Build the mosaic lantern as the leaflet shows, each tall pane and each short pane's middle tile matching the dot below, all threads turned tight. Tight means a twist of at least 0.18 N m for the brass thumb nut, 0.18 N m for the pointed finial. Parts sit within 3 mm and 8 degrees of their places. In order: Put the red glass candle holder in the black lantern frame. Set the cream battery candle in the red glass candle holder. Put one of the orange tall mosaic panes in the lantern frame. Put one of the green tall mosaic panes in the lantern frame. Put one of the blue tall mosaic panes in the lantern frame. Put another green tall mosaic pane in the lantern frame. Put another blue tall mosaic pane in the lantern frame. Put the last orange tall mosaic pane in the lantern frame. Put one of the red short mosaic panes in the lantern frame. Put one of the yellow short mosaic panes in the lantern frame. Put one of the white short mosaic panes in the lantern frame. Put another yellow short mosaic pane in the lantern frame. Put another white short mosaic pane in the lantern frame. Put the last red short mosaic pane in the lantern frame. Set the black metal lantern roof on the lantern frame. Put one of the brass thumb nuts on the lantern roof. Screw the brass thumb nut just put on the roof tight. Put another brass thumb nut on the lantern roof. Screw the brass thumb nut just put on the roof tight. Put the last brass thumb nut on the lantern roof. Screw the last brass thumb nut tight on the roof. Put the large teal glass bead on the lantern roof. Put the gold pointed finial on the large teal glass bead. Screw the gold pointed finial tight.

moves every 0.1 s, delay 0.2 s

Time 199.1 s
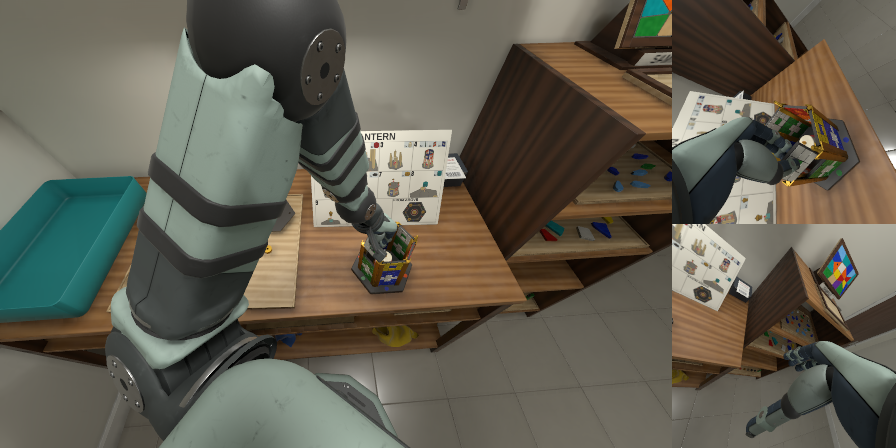C553 R600567269500600500554500584081t513490603i518589604m503590605r489590602e600528186 L523630328491600496419490442001t512468604i518454605m504454605r492464547e487516295 E533553

L496502498504499495500
hold
hold
hold
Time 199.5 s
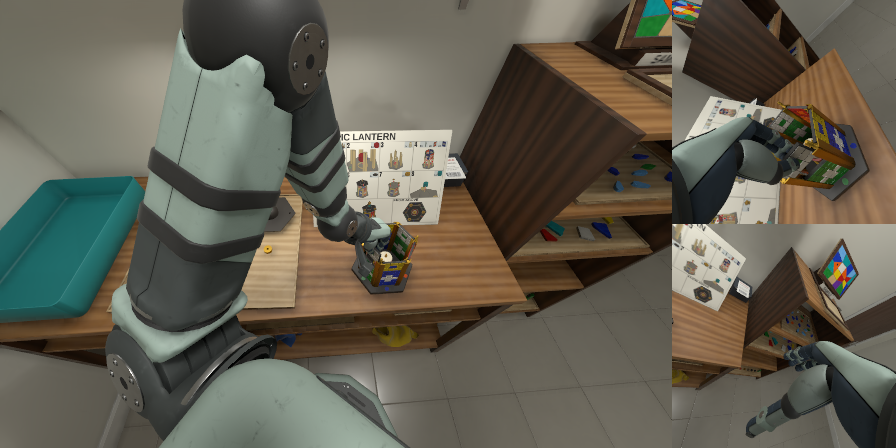C553 R600567269500600500554500584081t513490603i518589604m503590605r489590602e600528186 L522631327502600503419504441001t512468604i518455605m504454605r492464547e486517298 E533553

hold
L499509499t501482492i499510496
L499517499
L498516499
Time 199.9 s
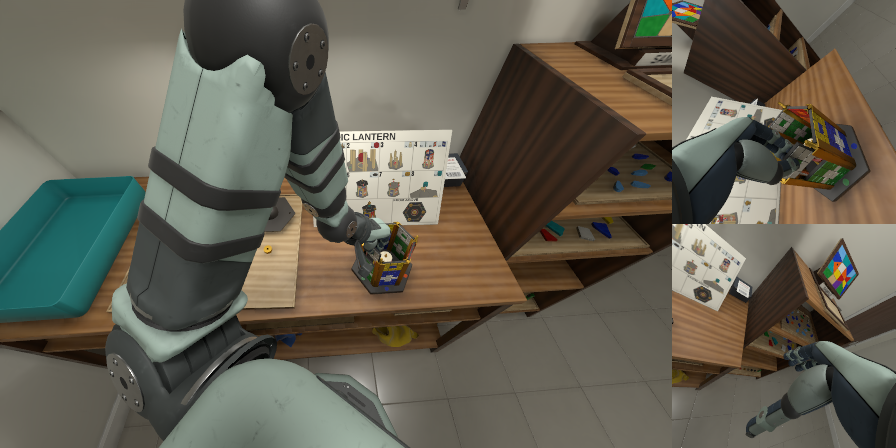C553 R600567269500600500554500584081t513490603i518589604m503590605r489590602e600528186 L522633327502600503419504441001t512468604i518455605m504454605r492464547e487519299 E533553

L498511500
L498505499
L499501499
hold
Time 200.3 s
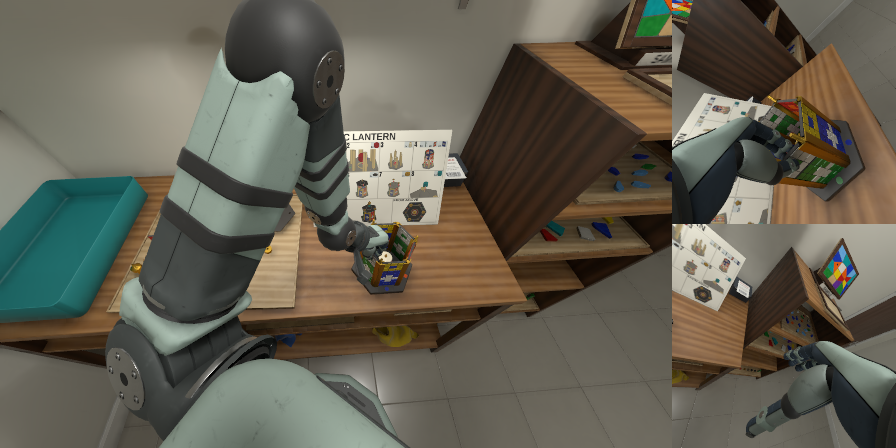C553 R600567269500600500554500584081t513490603i518589604m503590605r489590602e600528186 L522638327502600503419504441001t512468604i519455605m504454605r492464547e489523303 E533553

hold
Lt501486495i499507497m500507497
L499501500t500495498i500502499m500502499
L499501500500501500500t500501500i500499500m500499500
hold
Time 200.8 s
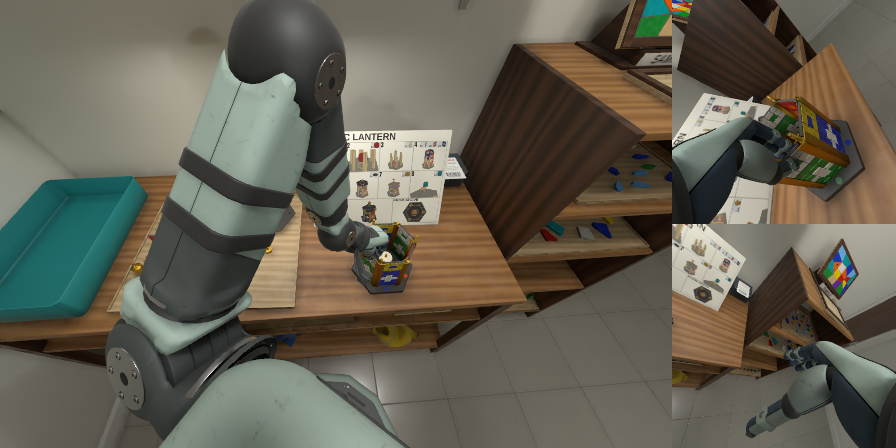C553 R600567269500600500554500584081t513490603i518589604m503590605r489590602e600528186 L522638327502600503419504441001t511468604i519455605m505454605r492464547e489523303 E533553

Li500499500m500499500
Lt500501500i500499500m500499500
Lt500503500i500497500m500497500
L498498499t501507500i500492500m500493500r500501502
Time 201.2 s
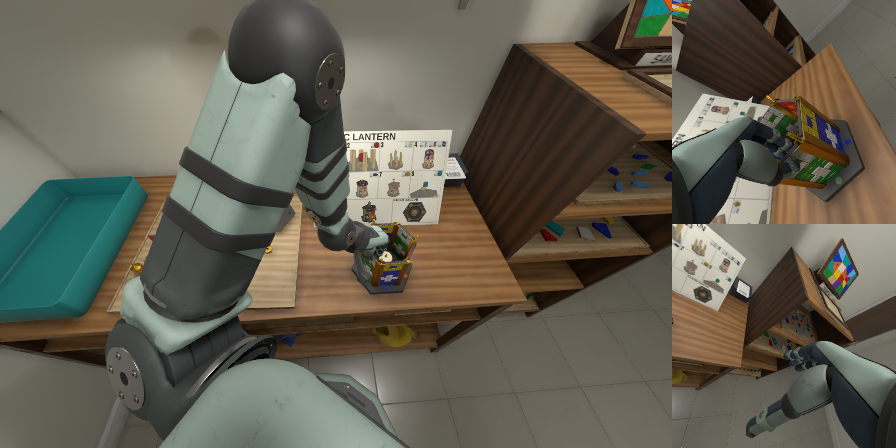C553 R600567269500600500554500584081t513490603i518589604m503590605r489590602e600528186 L522638327502600503418503442005t511470604i519453605m505452605r492464547e489523304 E533553

L498489499i500493500r500501504
L498479500t501503500r500502505
L494467503500499500500m501498500r500501505
L487461509500498500500i501499500r500500504
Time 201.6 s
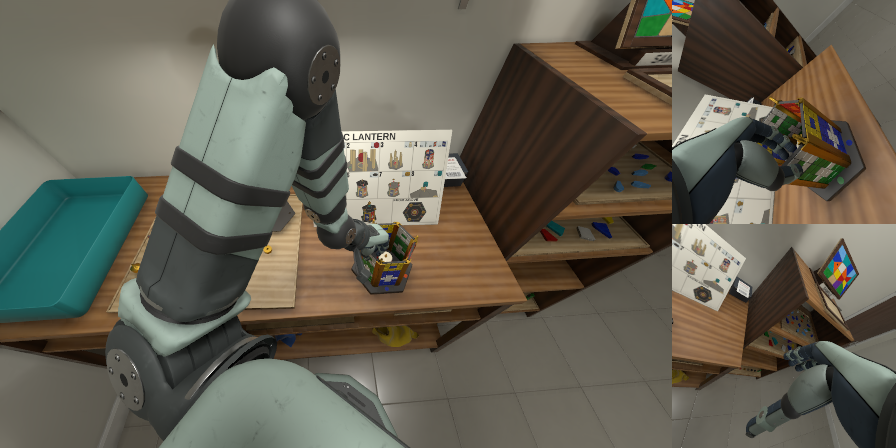C553 R600567269500600500554500584081t513490603i518589604m503590605r489590602e600528186 L522634327502600503418503442018t512476604i519446605m505446605r492466551e487519300 E533553

L473474521500496500500
L459491534499494500500
L452500541499493500500r500500501
L451502540500492500500
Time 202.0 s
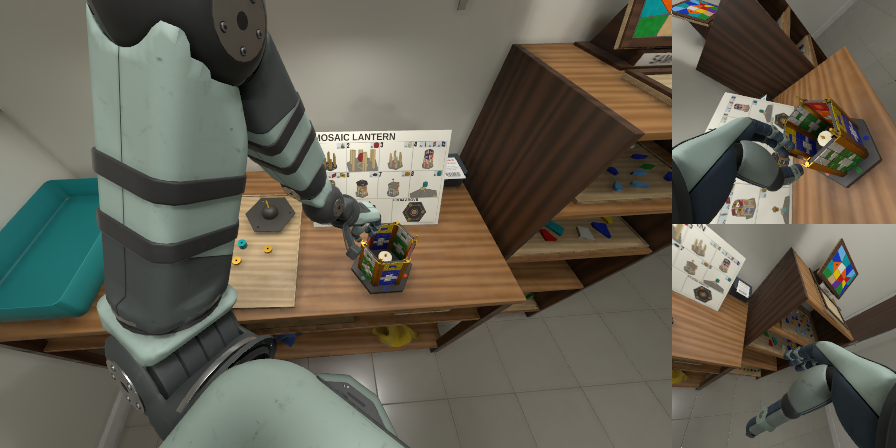C552 R600567269500600500554500584081t513490603i518589604m503590605r489590602e600528187 L511623337502600503422503437019t512476604i520445605m506445605r492466555e472513299 E533553

L450501536500492500500
L449499532500492500500
L446499528500491500500
L444500524500491501500
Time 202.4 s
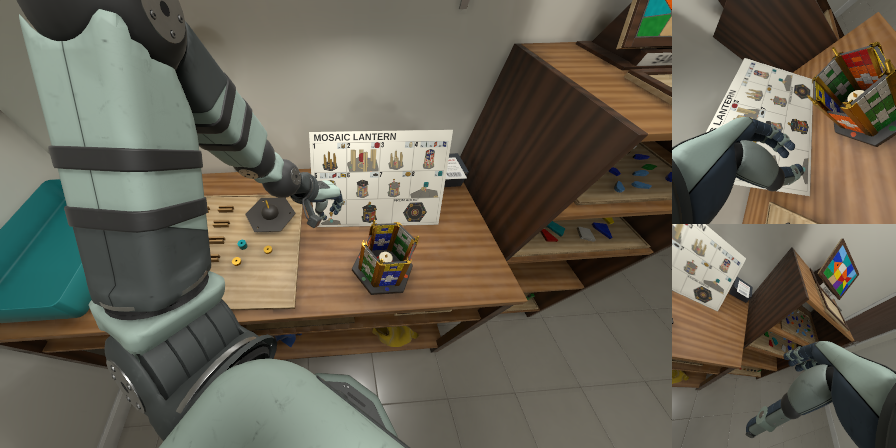C553 R600567269500600500554500584081t513490603i518589604m503590605r489590602e601528185 L489623353502600503430503428019t512476604i520445605m506445605r492466555e455515305 E533553

L442500518500490501500
L441502512499490500500e487505503
L443505507500490500500e500506508
L445507504500490501500e493509509
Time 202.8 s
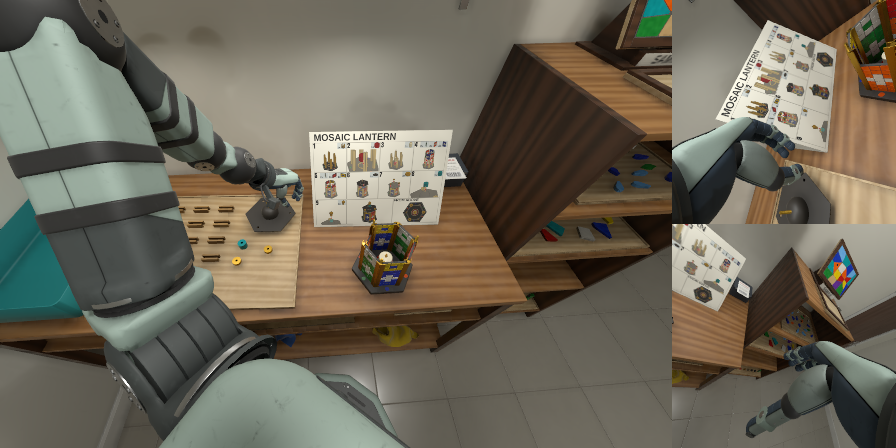C553 R600567269500600500554500584081t513490603i518589604m503590605r489590602e601528186 L463624361501600502442502419019t512476604i520445605m506445605r492466555e444518306 E533553

L449510502500490500500e490511511
L451512499500491500500e487513510
L454513498500492501500e480513506
L455514497499491500500
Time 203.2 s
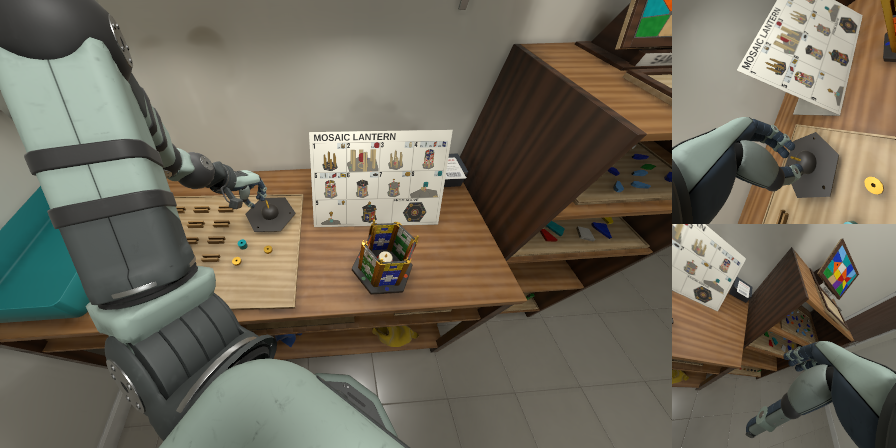C553 R600567269500600500554500584081t513490603i518589604m503590605r489590602e601528186 L440628363501600502454502411019t512476604i520445605m506445605r492466555e439522310 E533553

L455514496500491500500e480516508
L454515496500492500500e485519511
L455515496500492501500
L455515496500491501500
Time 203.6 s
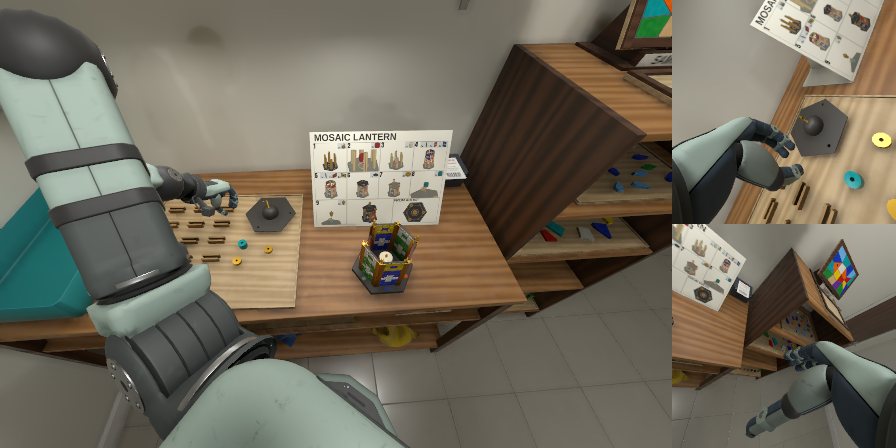C553 R600567269500600500554500584081t513490603i518589604m503590605r489590602e601528186 L420634362501600501466501406019t512476604i520445605m506445605r492466555e430530313 E533553

L455514496500491500500
L455515496500492500500
L455515496500492500500
L455515496500491500500
